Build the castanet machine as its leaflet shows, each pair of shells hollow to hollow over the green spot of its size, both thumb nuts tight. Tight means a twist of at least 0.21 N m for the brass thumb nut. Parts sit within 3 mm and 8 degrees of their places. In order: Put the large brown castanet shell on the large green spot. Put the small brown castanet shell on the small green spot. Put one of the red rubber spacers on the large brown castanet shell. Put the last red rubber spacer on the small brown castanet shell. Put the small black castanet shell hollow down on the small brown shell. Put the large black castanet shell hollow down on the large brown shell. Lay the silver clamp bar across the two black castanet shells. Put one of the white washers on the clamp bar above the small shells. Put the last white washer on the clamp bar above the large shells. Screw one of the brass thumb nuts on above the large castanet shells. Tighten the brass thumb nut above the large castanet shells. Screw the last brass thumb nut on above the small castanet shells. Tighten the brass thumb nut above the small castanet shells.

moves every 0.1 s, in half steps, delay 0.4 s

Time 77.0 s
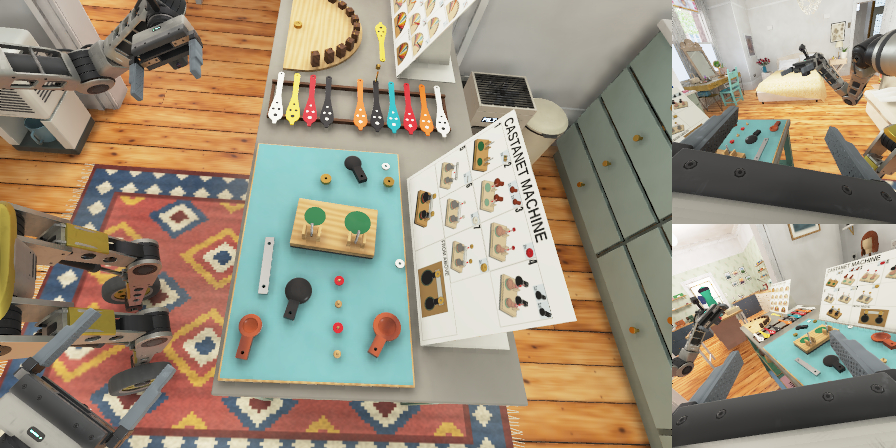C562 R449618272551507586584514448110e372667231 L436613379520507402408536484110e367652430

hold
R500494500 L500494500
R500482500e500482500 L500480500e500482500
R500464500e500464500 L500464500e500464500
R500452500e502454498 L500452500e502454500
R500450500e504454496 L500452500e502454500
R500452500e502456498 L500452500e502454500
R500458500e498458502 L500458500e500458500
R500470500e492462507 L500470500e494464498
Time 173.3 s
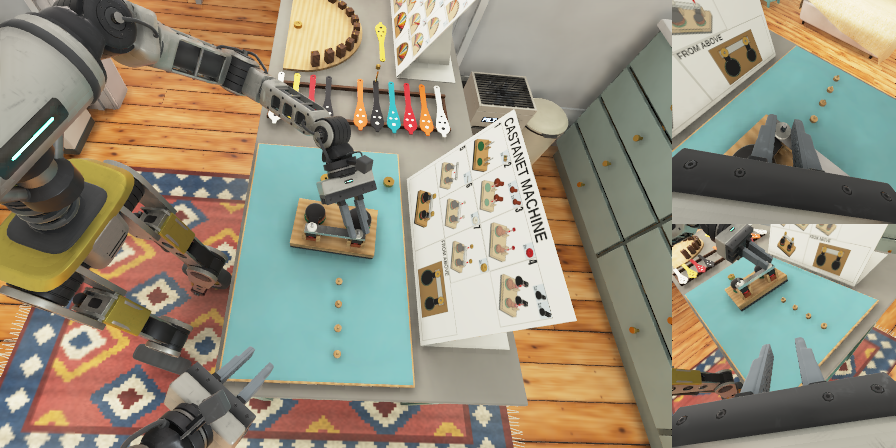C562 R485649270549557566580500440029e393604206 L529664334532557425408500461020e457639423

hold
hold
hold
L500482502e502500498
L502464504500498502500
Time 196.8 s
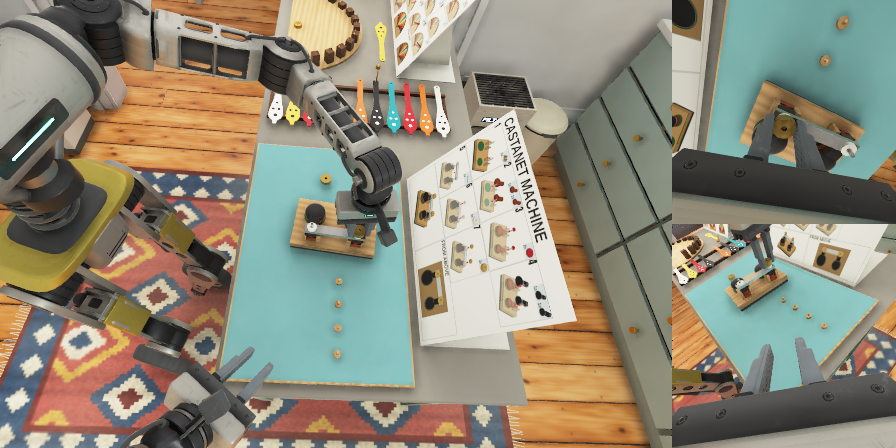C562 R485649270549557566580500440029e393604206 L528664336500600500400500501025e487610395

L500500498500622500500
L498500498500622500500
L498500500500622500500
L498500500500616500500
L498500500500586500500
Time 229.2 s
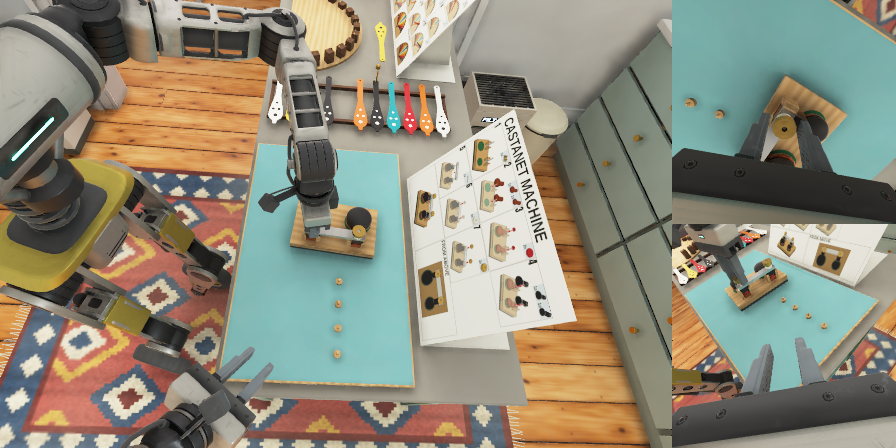C562 R485649270549557566580500440029e393604206 L503664339500600501470499595036e484606408

L500500500500378500500
L500502500500378500500
L500500500500378498500
L500500500500378498500
L500500500500378500500
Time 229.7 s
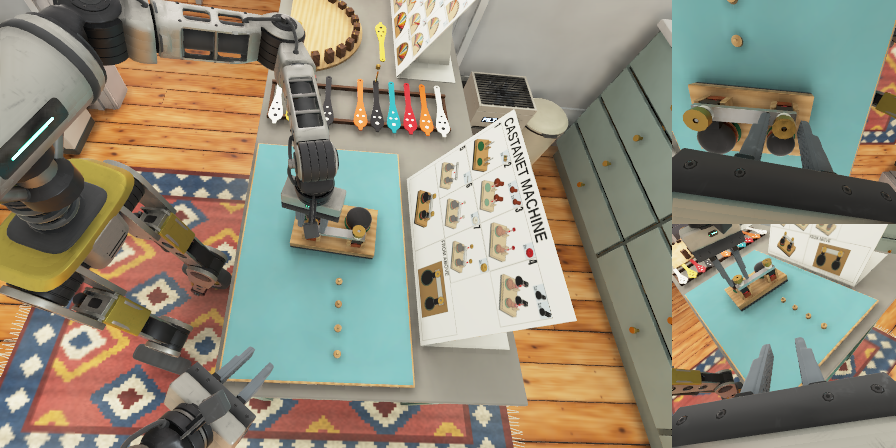C562 R485649270549557566580500440029e393603206 L503664339499600500401499514036e484608408

L500500500500378500500
L500500500500380500500e498508498
L500500498500380500500
L500500500500378500500
L500500500500378500500
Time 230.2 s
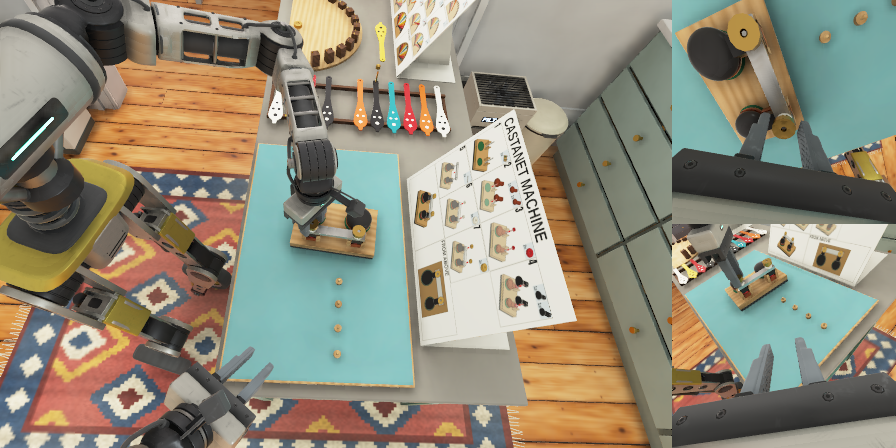C562 R485649270549557566580500440029e393603206 L503664339500600500444500417036e483612408

L500500500500378500500
L500500500500378500500
L500500500500384500500
L500500500500414500500
L500500500500450500479
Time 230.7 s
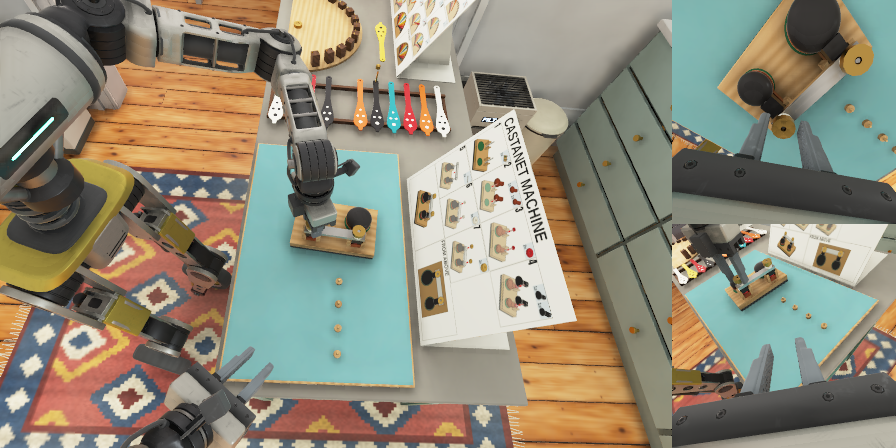C562 R485649270549557566580500440029e393604206 L503664339500600500550500413036e482615407

L500500500500478500500
hold
L500500500
L500500500500500500500
hold
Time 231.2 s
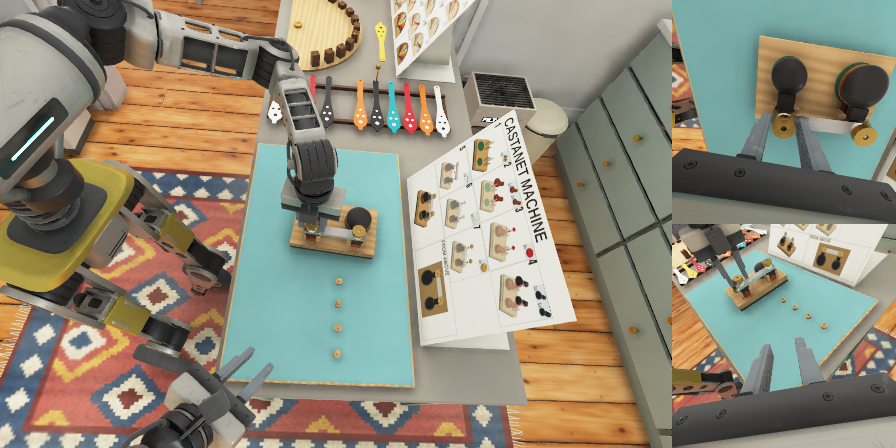C562 R485649270549557566580500440029e393604206 L503664339500600500598500482028e481619407

hold
L500500500500550500500
L500500500500600500500
L500500500500620500500
L500500500500620500500
L500500500500622500500
L500500500500622500500
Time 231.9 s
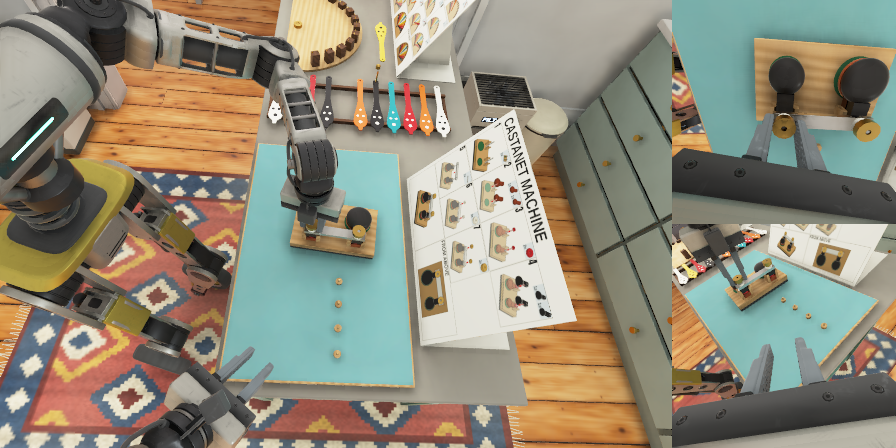C562 R485649270549557566580500440029e393604206 L503664339500600500592500461027e481619407

L500500500500622500500
L500500500500622500500
L500500500500622500500
L500500500500622500500
L500500498500622500500
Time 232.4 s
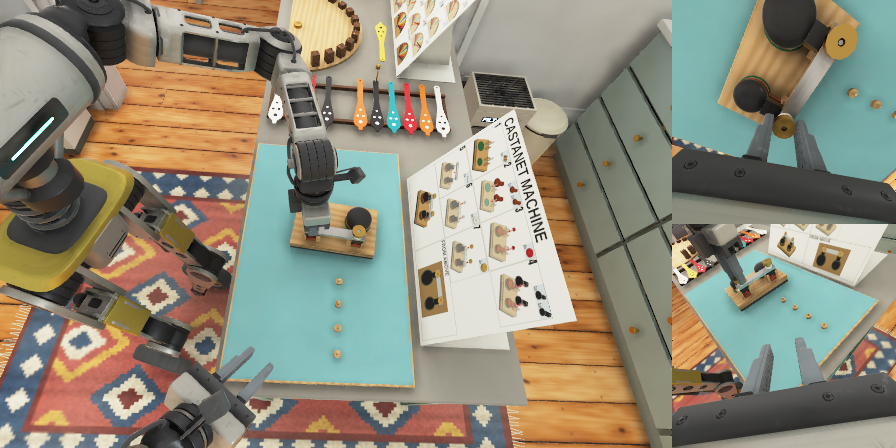C562 R485649270549557566580500440029e393604206 L503664339500600500506500400027e482614408

L500500498500622500500
L500500498500622500500
L500500498500622500500
L500500498500622500500
L500500498500622500500
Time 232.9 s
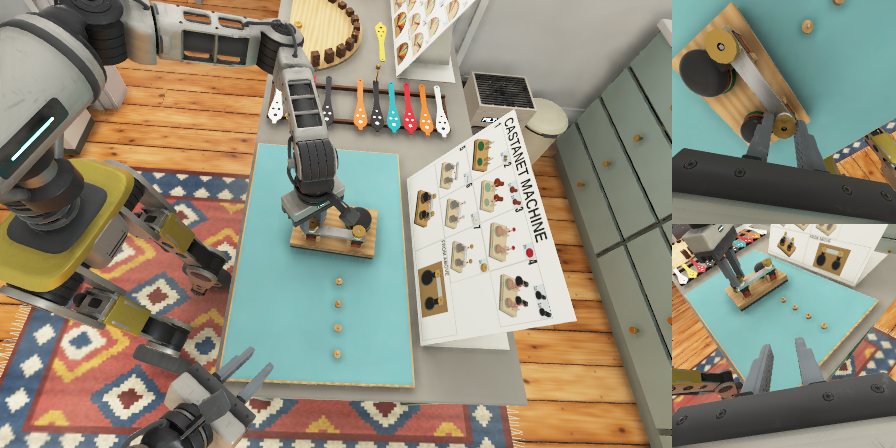C562 R485649270549557566580500440029e393604206 L503664339500600500413500451027e483611408

L500500498500622500500
L500500498500622500500
L500500498500622500500
L500500500500622500500
L500500500500622500500
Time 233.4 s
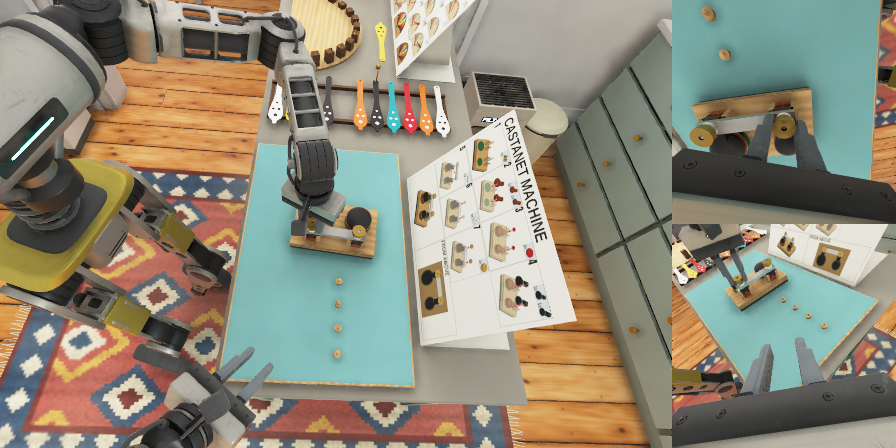C562 R485649270549557566580500440029e393604206 L503664339500600500418500557027e484608408

L500500500500622500500
L500500500500622500500
L500500500500616500500
L500500500500586500500
L500500500500552500515e502490498
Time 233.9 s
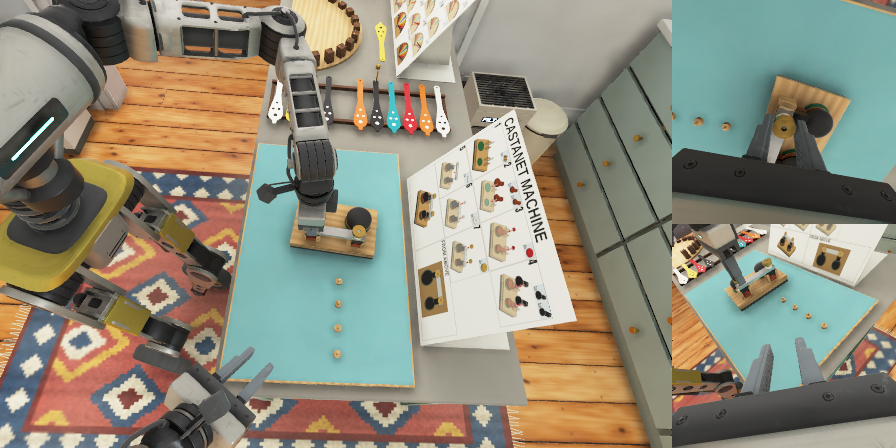C562 R485649270549557566580500440029e393604206 L503664339500600500515500599027e485605408

L500500500500524500509
hold
hold
hold
hold
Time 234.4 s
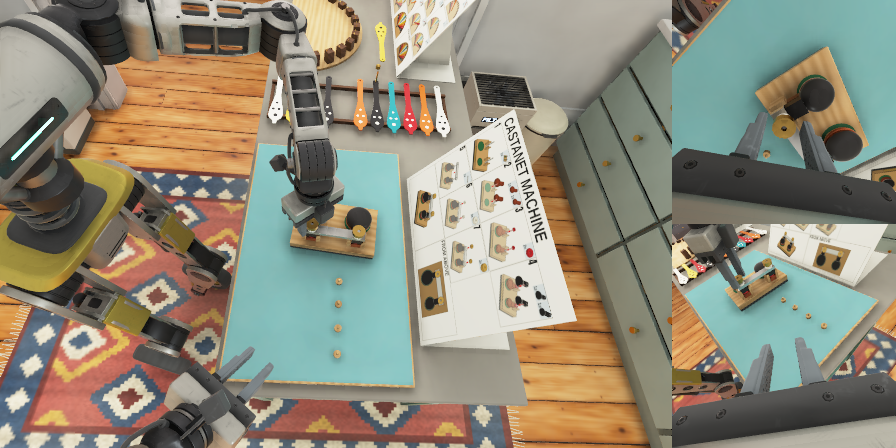C562 R485649270549557566580500440029e393603206 L503664339500600500580500560042e485603408

L500500500500450500500
L500500500500400500500
L500502500500380500500
L500502500500378500500
L500500500500378500500
L500500500500378500500
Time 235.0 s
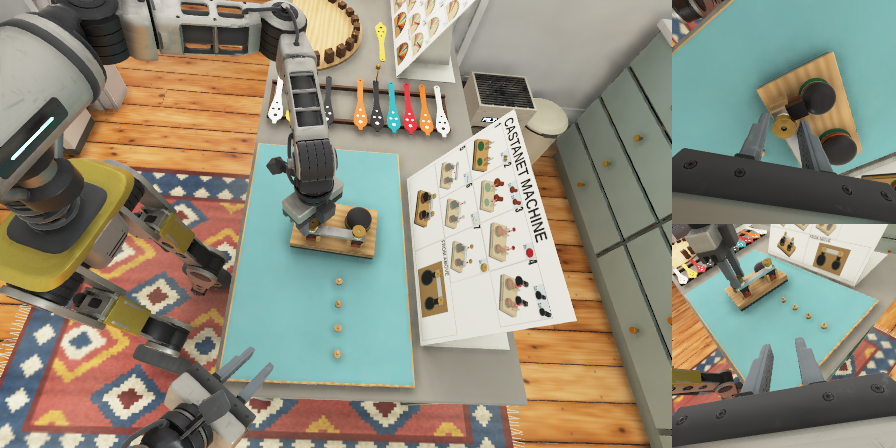C562 R485649270549557566580500440029e393603206 L503664339500600500564500577036e485603409

L500500500500378500500
L500500500500378500500
L500500500500378500500
L500500500500378500500e498506504
L500500500500378500500
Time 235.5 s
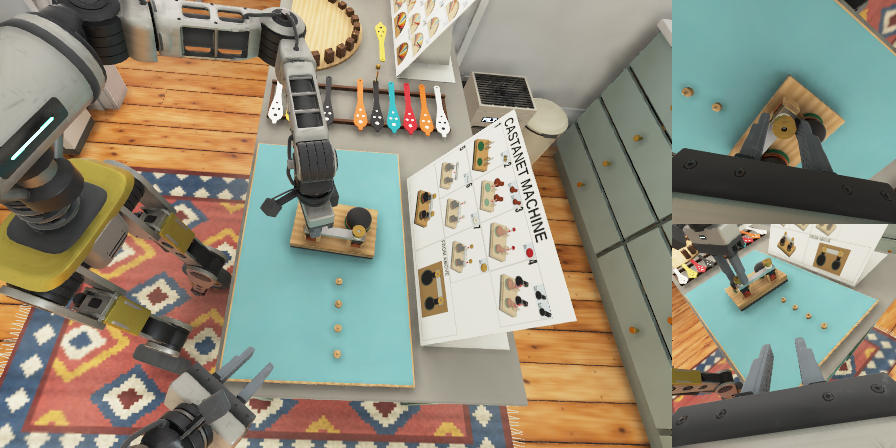C562 R485649270549557566580500440029e393603206 L503664339500600500459500591036e484606408

L500500500500378500500
L500500500500378500500
L500500500500380500500
L500500500500380500500
L500500498500378498500
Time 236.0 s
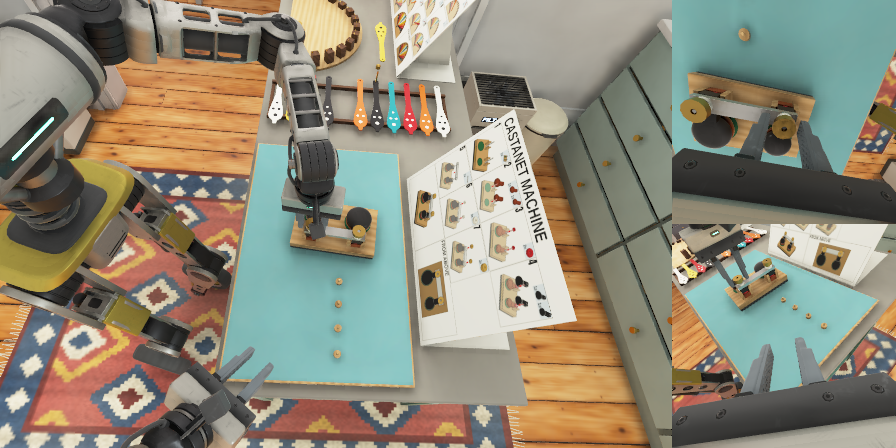C562 R485649270549557566580500440029e393604206 L503664339500600500400500503036e484608408

L500500498500378498500
L498500500500378500500
L500500502500378500500
L500500500500378500500
L500500500500378500500
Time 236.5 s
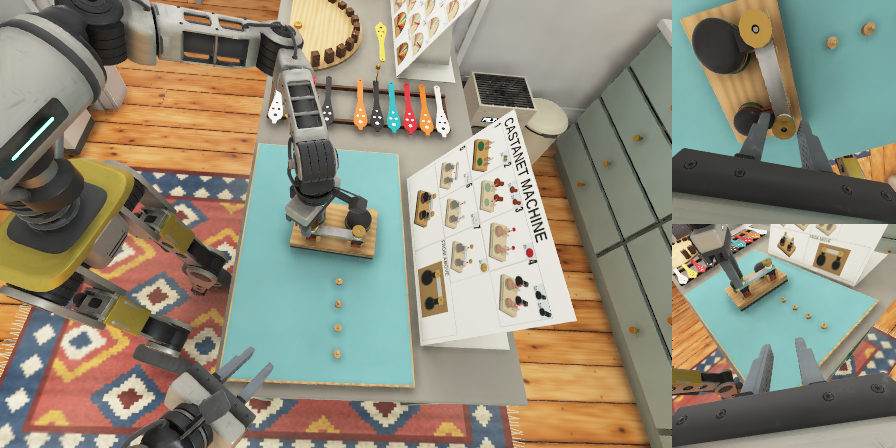C562 R485649270549557566580500440029e393604206 L503664339500600500454500411036e483612408

L500500500500378500500e498508498
L500500500500378500500
L500500500500384500500
L500500500500414500500
L500500500500450500480
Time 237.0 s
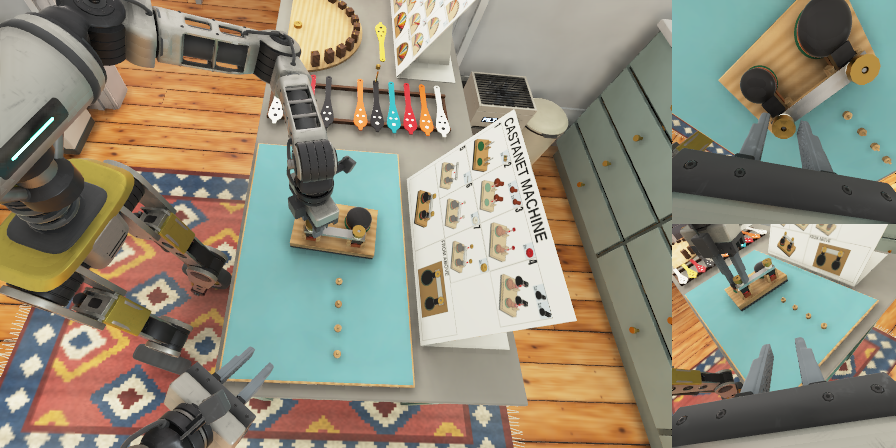C562 R485649270549557566580500440029e393604206 L503664339500600500560500420036e482616407

L500500500500478500500
hold
hold
hold
hold
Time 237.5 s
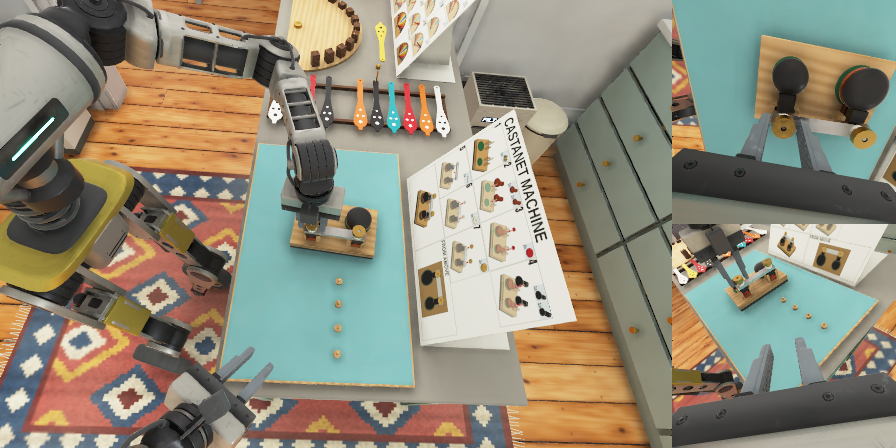C562 R485649270549557566580500440029e393604206 L503664339500600500599500484027e481619407

L500502500500550500500
L500502500500600500500
L500502500500620500500
L500502500500620500500
L500502500500622500500
L500502500500622500500
L500502500500622500500
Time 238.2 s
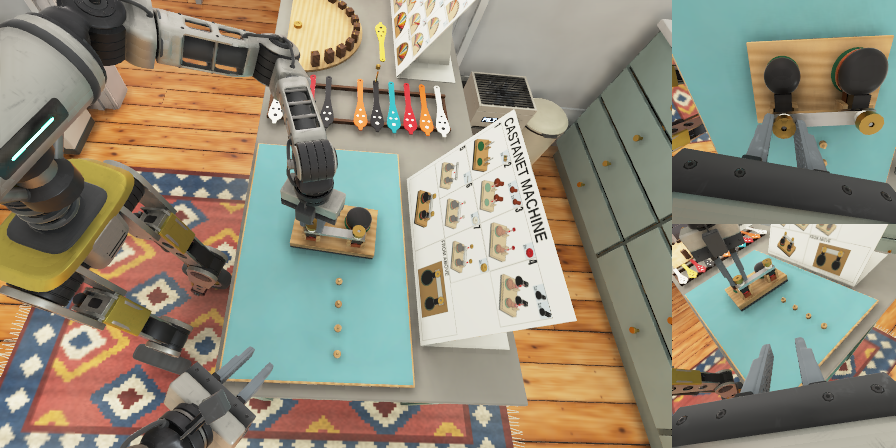C562 R485649270549557566580500440029e393604206 L503664339500600500588500452027e481617407

L500502500500622500500
L500502500500622500500
L500502500500622500500
L500502500500622500500
L500502500500622500500
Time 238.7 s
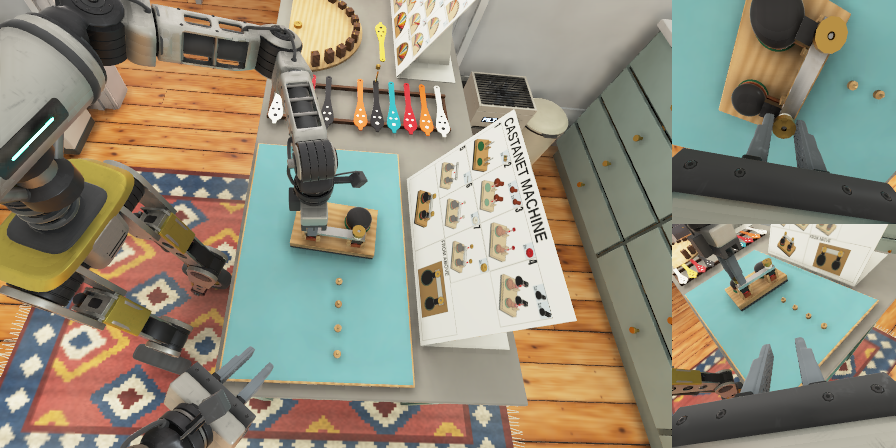C562 R485649270549557566580500440029e393604206 L503664339500600500495500400027e483613408

L500502500500622500500
L500502500500622500500
L500502500500622500500
L500502500500622500500
L500502500500622500500
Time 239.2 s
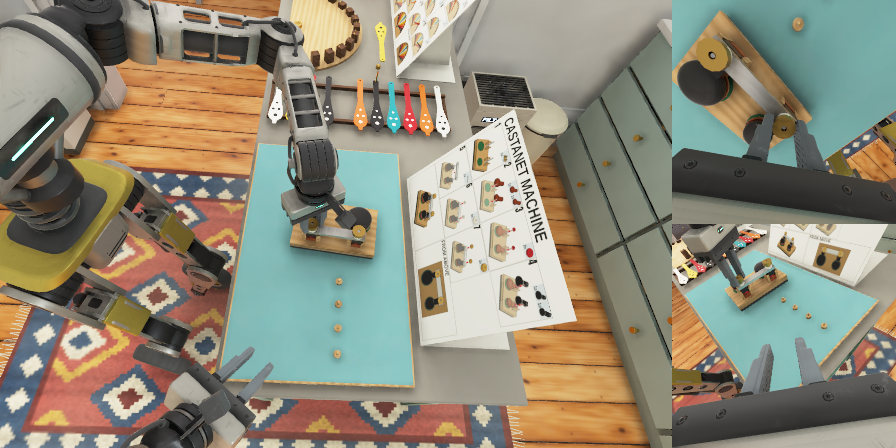C562 R485649270549557566580500440029e393604206 L503664339500600500408500461027e483610408

L500502500500622500500
L500502500500622500500
L500502500500622500500
L500502500500622500500
L500502500500622500500
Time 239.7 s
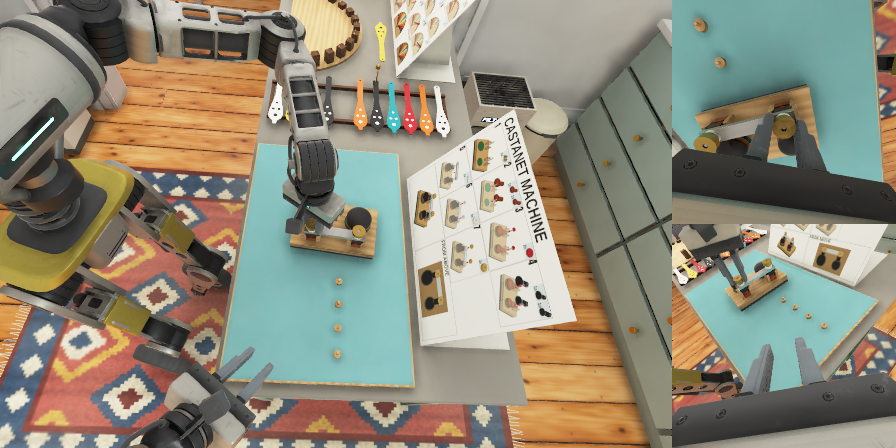C562 R485649270549557566580500440029e393604206 L503664339500600500425500566027e484607408

L500502500500622500500
L500502500500616500500
L500502500500586500500
L500502500500552500514
L500502500500524500509
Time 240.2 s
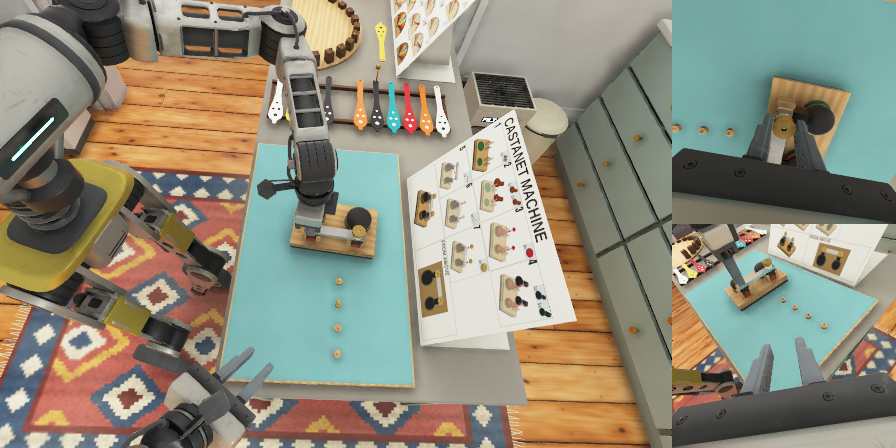C562 R485649270549557566580500440029e393604206 L503664339500600500526500596027e485604408

hold
hold
hold
hold
L500498500500452500500e500496502
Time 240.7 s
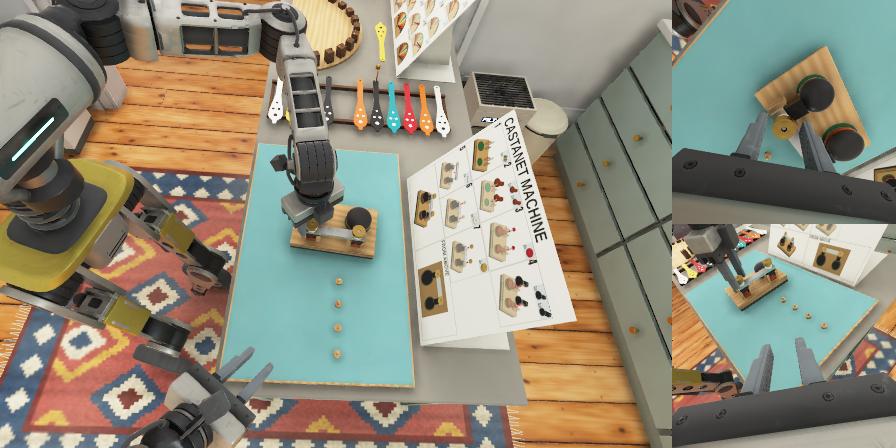C562 R485649270549557566580500440029e393604206 L503664339500600500581500559041e485603408

L500498500500404500500
L500500500500384500500
L500502500500382500500
L500500500500382500500
L500498498500382500500
L500500500500382500500
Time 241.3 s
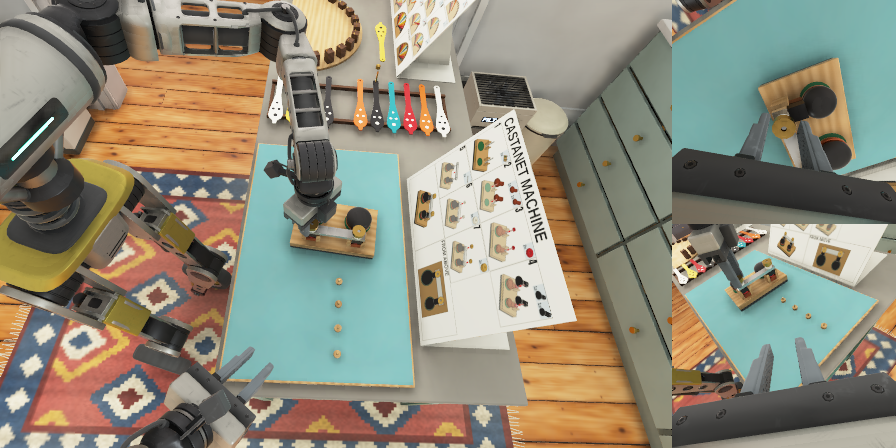C562 R485649270549557566580500440029e393603206 L503664339500600500556500583036e485603408

L500500500500382500500
L500500500500382500500
L500500498500382500500
L500500500500382500500
L500500500500382498500
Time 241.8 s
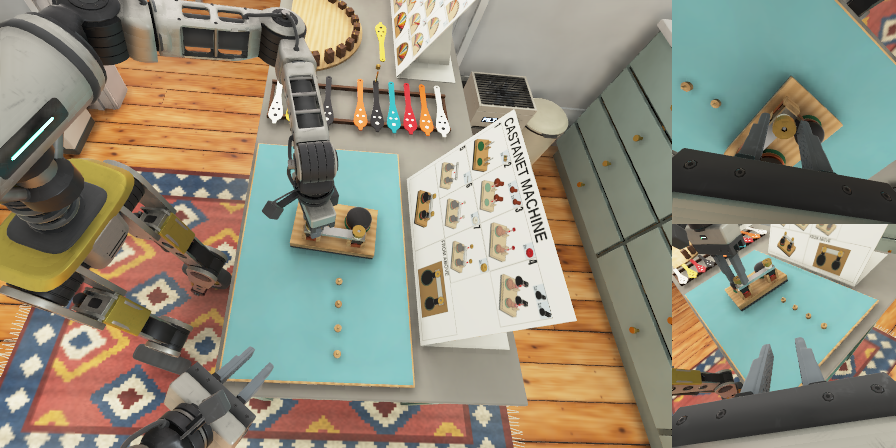C562 R485649270549557566580500440029e393603206 L503664339500600500454499589036e484606408

L500502500500382498500
L500500500500382500500e498506502
L500500500500382500500
L500500500500382500500
L500500500500384500500
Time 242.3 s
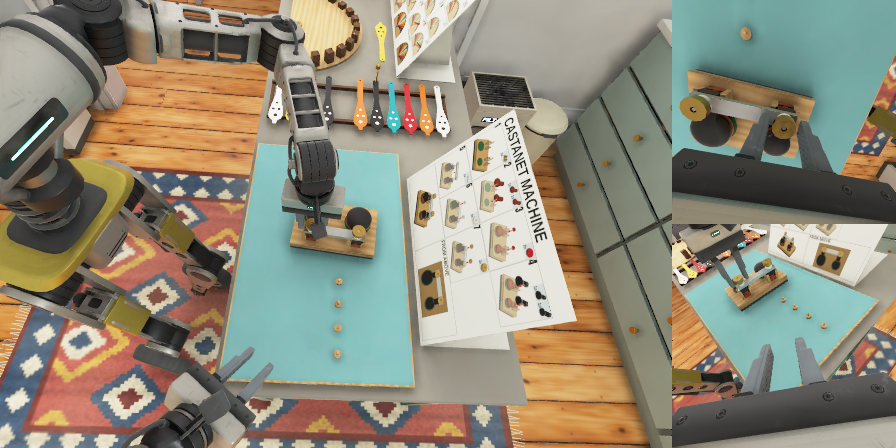C562 R485649270549557566580500440029e393603206 L503664339500600500400500500036e484609408

L500500500500382500500
L500500500500382500500
L500500500500382500500
L500500500500382500500
L500500500500382500500
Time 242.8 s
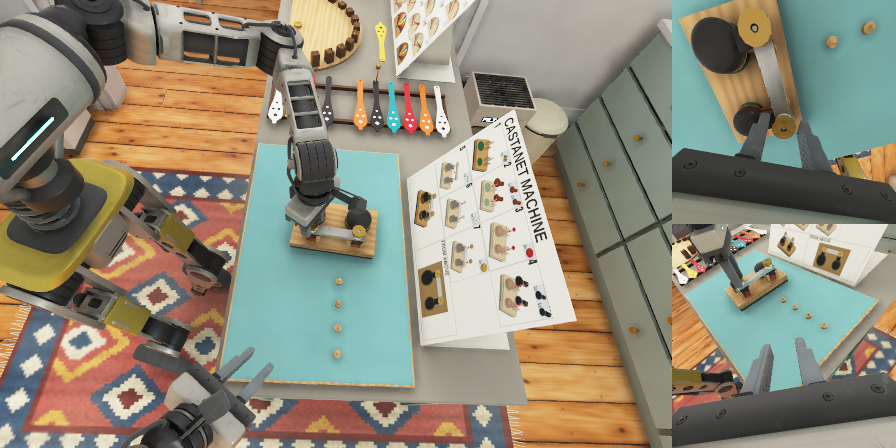C562 R485649270549557566580500440029e393604206 L503664339500600500453500412036e483612408

L500500500500382500500
L500500500500388500500
L500500500500418500500
L500500500500450500480
L500500500500478500500
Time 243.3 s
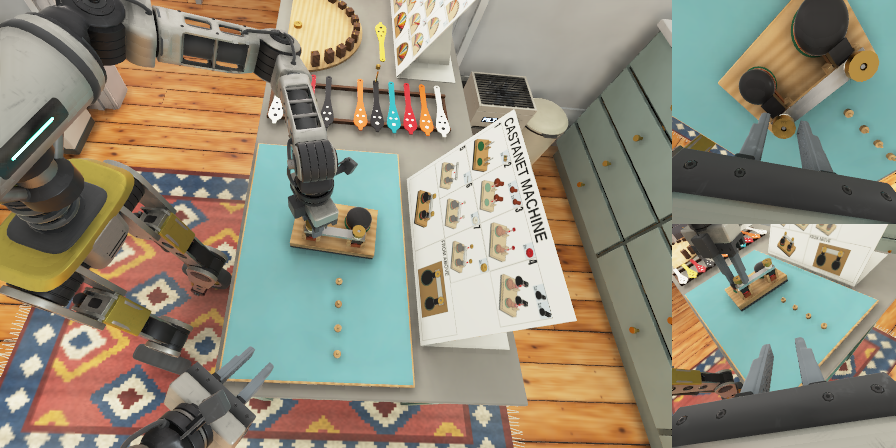C562 R485649270549557566580500440029e393604206 L503664339500600500556500417036e482616408

hold
L500502500500500500500
hold
hold
L500502500500546500500
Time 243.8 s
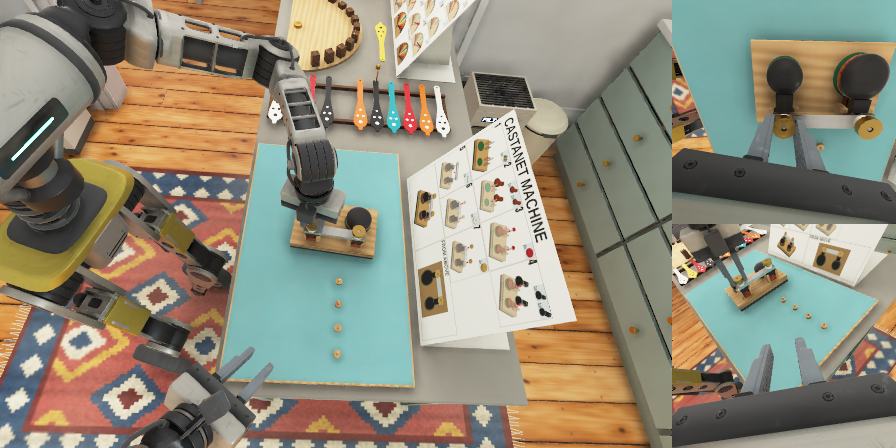C562 R485649270549557566580500440029e393604206 L503664339500600500595500468026e481619407

L500502500500590500500
L500502500500608500500
L500502500500610500500
L500502500500610500500
L500502500500610500500
L500502500500610500500
L500502500500610500500
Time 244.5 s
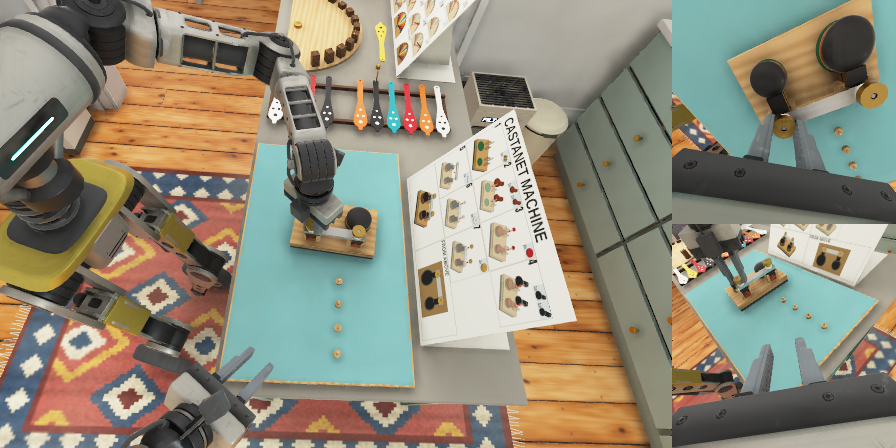C562 R485649270549557566580500440029e393604206 L503664339500600500566500425026e481617407

L500502500500610500500
L500502500500610500500e506480502
L500502500500610500500
L500502500500610500500
L500502500500610500500
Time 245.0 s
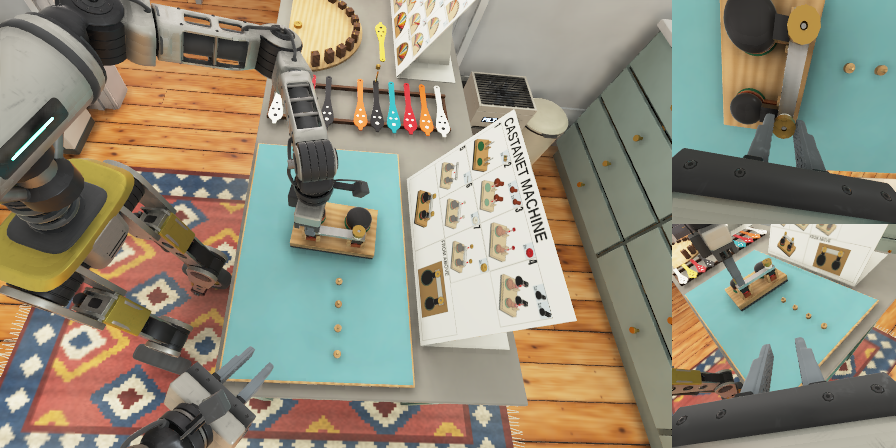C562 R485649270549557566580500440029e393604206 L503664339500600500472500404026e483613408

L500502500500610500500
L500502500500610500500
L500502500500610500500
L500502500500610500500
L500502500500610500500
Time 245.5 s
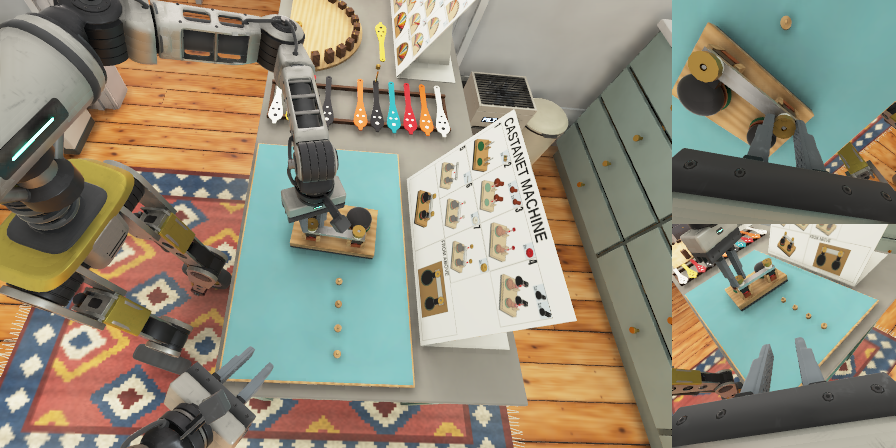C562 R485649270549557566580500440029e393604206 L503664339500600500404500473026e484609408

L500502500500612500500
L500502500500610500500
L500502500500600500500
L500502500500586500500
L500502500500572500500
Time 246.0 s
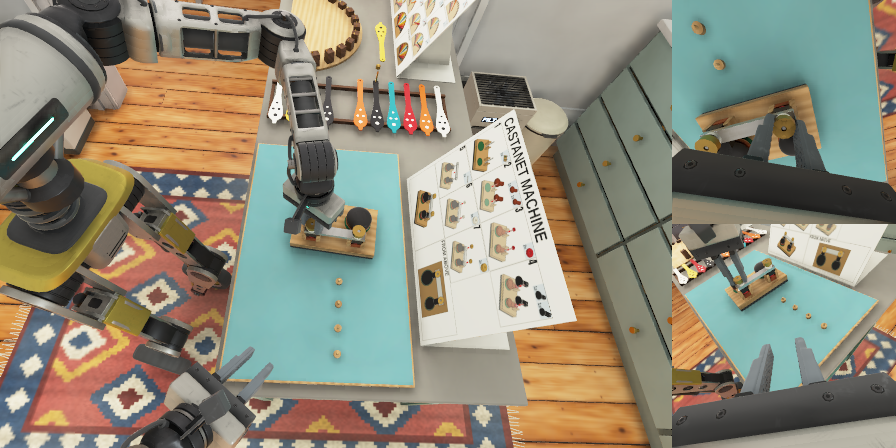C562 R485649270549557566580500440029e393604206 L503664339500600500426500567026e484606408

L500502500500558500500
L500500500500536500500
hold
hold
hold
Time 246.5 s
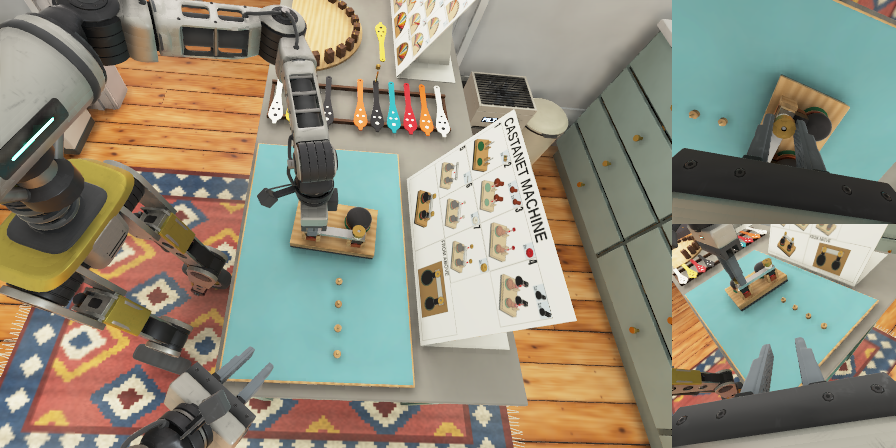C562 R485649270549557566580500440029e393604206 L503664339500600500500500600027e485605408

L500500500500502500515
L500500500500502500509
hold
hold
hold
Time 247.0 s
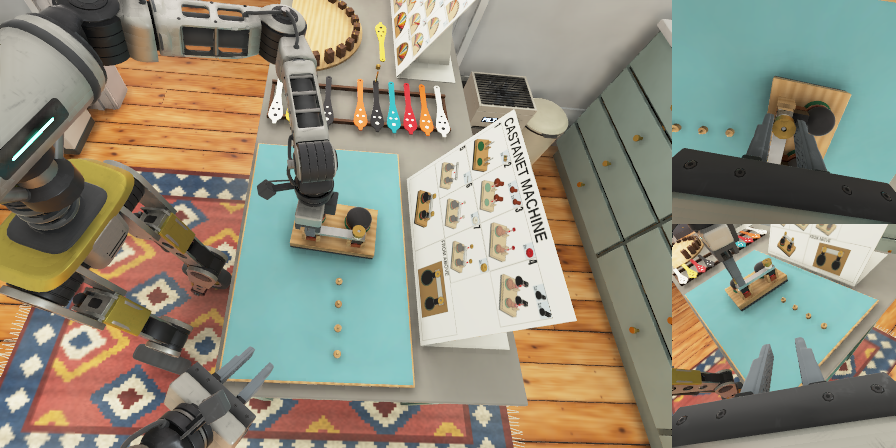C562 R485649270549557566580500440029e393604206 L503664339500600500515500599027e485604408

hold
L500482500
L498464498500496502500
L490462495501484508500
L479470491501470516500
L469478486500456524500
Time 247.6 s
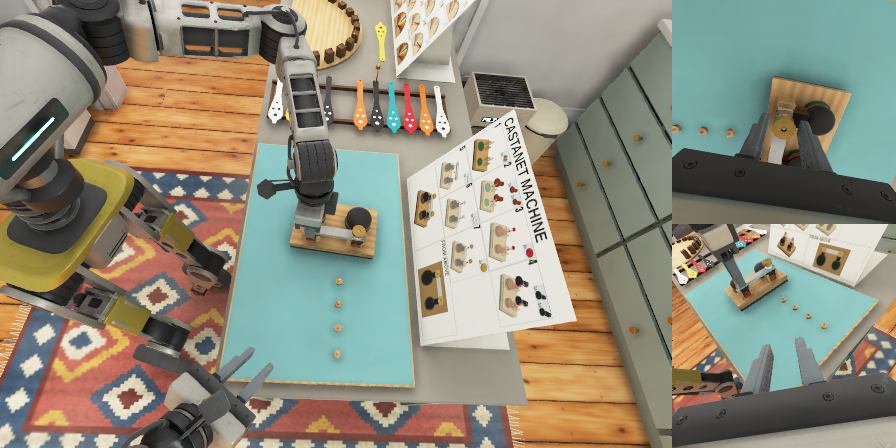C562 R485649270549557566580500440029e393604206 L503664339500600500516500599036e485604408

L463482482498444530500
L459484479494440534500
L459484477490438531500
L461486475486438531500e488510527
L464484474482440529500
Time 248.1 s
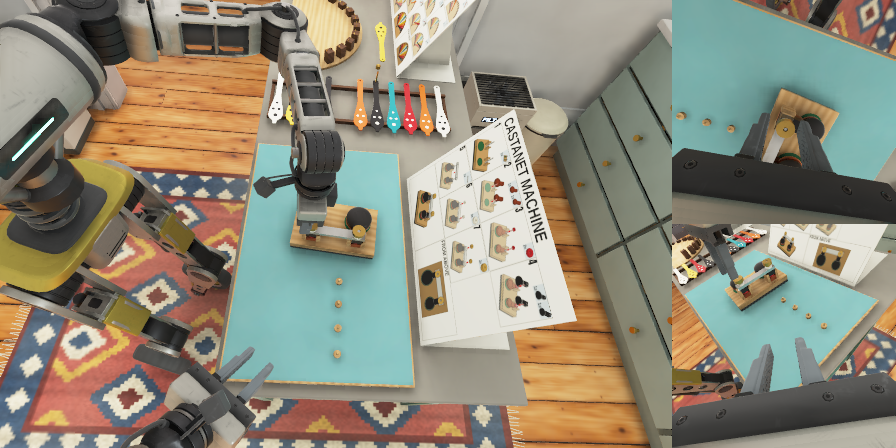C562 R485649270549557566580500440029e393604206 L498656337486599499490500599036e486602407

L466482474480440527500
L466482474478438525500
L470482472475438522500
L472482472471438518500
L474482472469438514500
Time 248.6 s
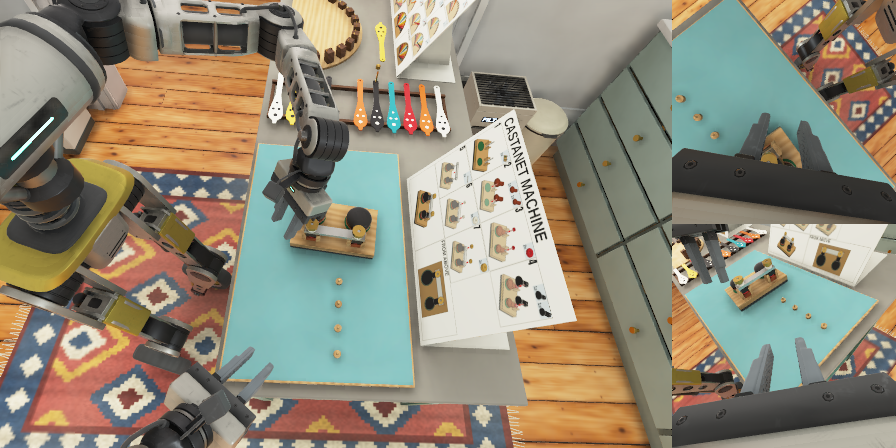C562 R485649270549557566580500440029e393603206 L488651330467590473438500578036e483605412

L476482474469440512500
L477482477471444508500
L481484481474450504500
L485486485478460503500
L489488489482472503500
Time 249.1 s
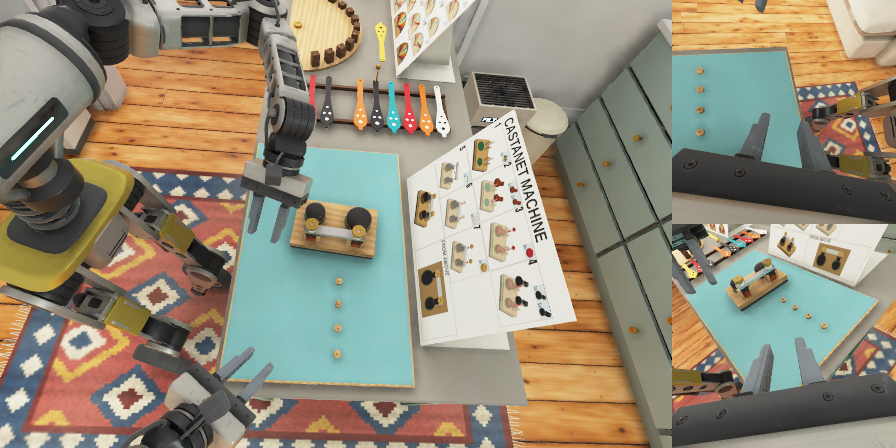C562 R485649270549557566580500440029e393603206 L480647323479573435405501532036e474610426

L494494494490484501500
L498498498496494500500
hold
hold
hold
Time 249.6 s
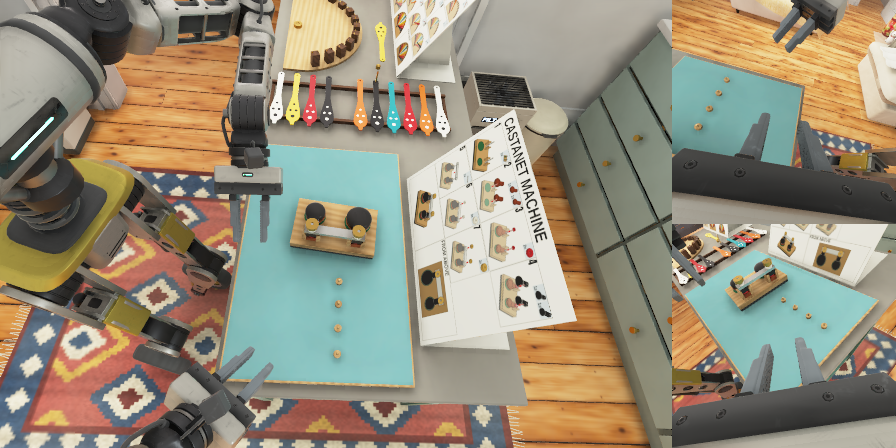C562 R485649270549557566580500440029e393603206 L476643319504558419400500495036e466612435

hold
hold
hold
hold
hold
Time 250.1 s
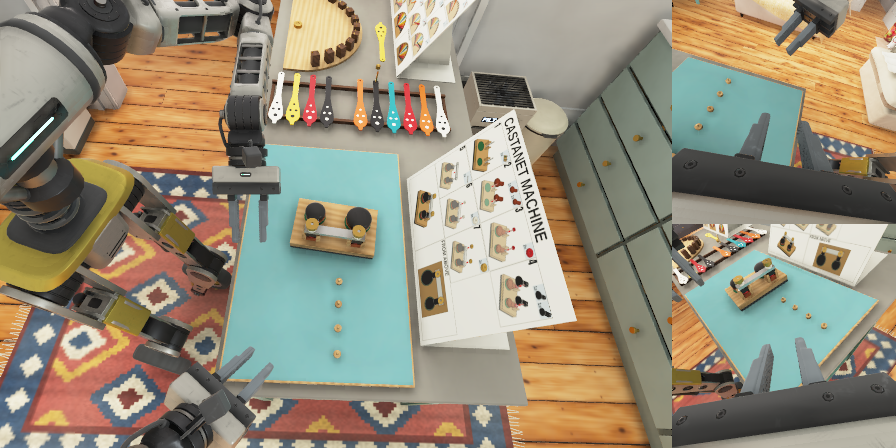C562 R485649270549557566580500440029e393603206 L476643318505557418400500494036e466613435

hold
hold
hold
hold
hold
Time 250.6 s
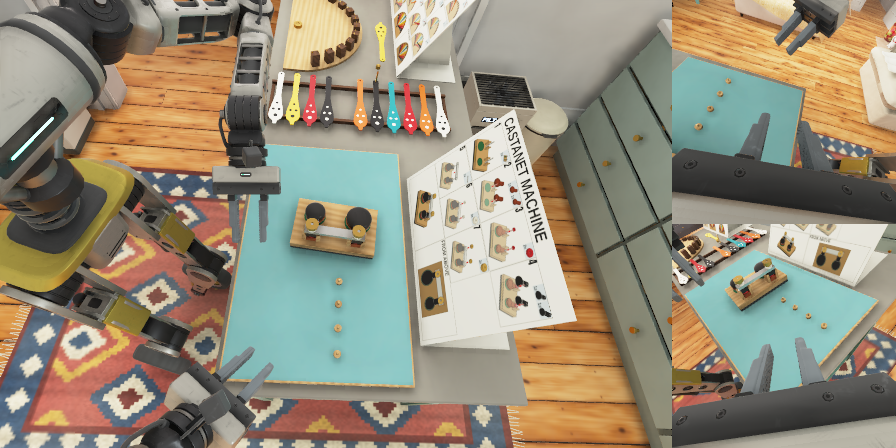C562 R485649270549557566580500440029e393603206 L476643318505557418400500494036e466613435

done
